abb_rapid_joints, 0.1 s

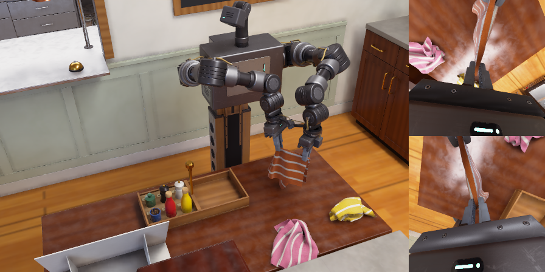R joints 117 6 -110 109 -61 8 -20, 487 -12 214, 18 12 -98, 56 -83 0, 9. L joints 112 1 -118 70 -70 35 14, 586 57 214, -8 -5 -100, -56 83 0, 10. Torso joints 763. Base. Camera 1743 -709 1272, -78 24 -57, 32 95 -4
T_ROB_R: MoveAbsJ [117.0,5.7,-110.0,109.4,-60.6,7.9,-19.9], vmax, fine, tool0;
T_ROB_R: g_MoveTo 9.3;
T_ROB_L: MoveAbsJ [111.9,0.8,-117.6,70.3,-70.3,34.7,13.9], vmax, fine, tool0;
T_ROB_L: g_MoveTo 10.3;
Set_torso [763.4];
Set_base [0.0,0.0,0.0];

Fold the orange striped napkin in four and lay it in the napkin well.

T_ROB_R: g_MoveTo 7.4;
T_ROB_L: MoveAbsJ [111.9,0.8,-117.6,70.2,-70.3,34.7,13.8], vmax, fine, tool0;
T_ROB_L: g_MoveTo 7.6;
